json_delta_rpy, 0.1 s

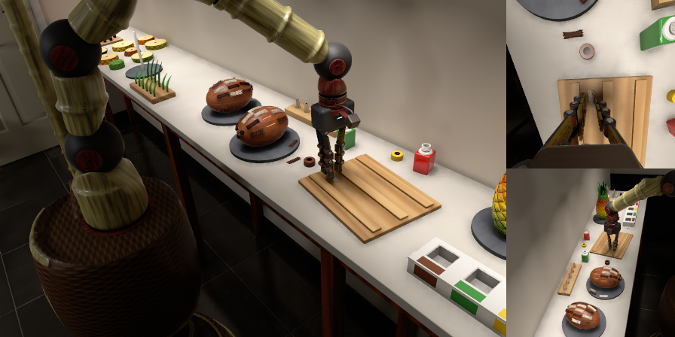R 555 -182 900, 0 0 -100, 100 0 0, 19. Base. Camera 40 -921 1510, 31 77 -55, 89 -44 -11

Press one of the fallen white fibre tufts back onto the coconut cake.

{"arm": {"position": {"x": -0.1, "y": -0.1, "z": -4.8}, "rotation": {"roll": 0.0, "pitch": 0.0, "yaw": 0.5}}}
